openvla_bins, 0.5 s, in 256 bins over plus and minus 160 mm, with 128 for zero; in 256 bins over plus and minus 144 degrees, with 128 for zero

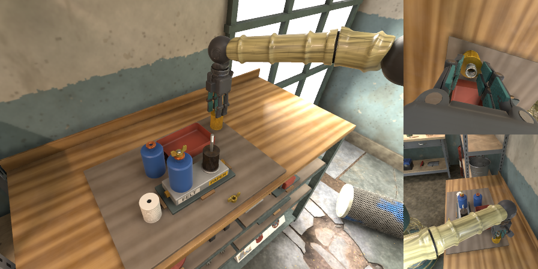R 61 -100 873, -1 76 65, 58 53 -62, 40. Camera 593, 1 -76 -65

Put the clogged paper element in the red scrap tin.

128 122 123 128 128 128 93
